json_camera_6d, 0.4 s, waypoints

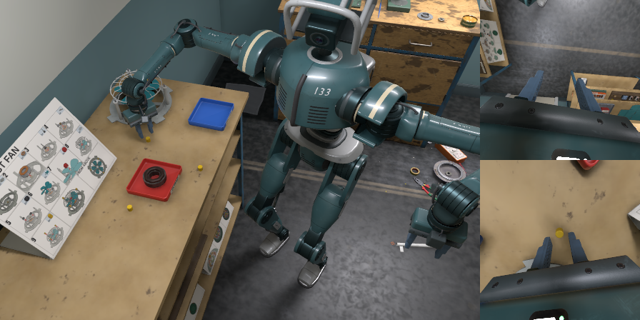R -356 -105 1457, 2 66 75, -78 48 -40, 32. L 454 218 955, 2 66 75, 92 29 -27, 60. Base. Camera 1065, -2 -66 -75
{"right": {"position": [-0.356, -0.105, 1.457], "rotation": [0.629, 0.577, -0.521, -0.777, 0.482, -0.404], "gripper": 0.032}, "left": {"position": [0.454, 0.218, 0.955], "rotation": [0.399, -0.695, 0.598, 0.917, 0.289, -0.275], "gripper": 0.060}, "base": [0.000, 0.000, 0.000]}

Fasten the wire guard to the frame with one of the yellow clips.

{"right": {"position": [-0.355, -0.096, 1.467], "rotation": [0.629, 0.578, -0.520, -0.777, 0.480, -0.408], "gripper": 0.032}, "left": {"position": [0.454, 0.218, 0.955], "rotation": [0.398, -0.695, 0.598, 0.917, 0.289, -0.275], "gripper": 0.060}, "base": [0.000, 0.000, 0.000]}
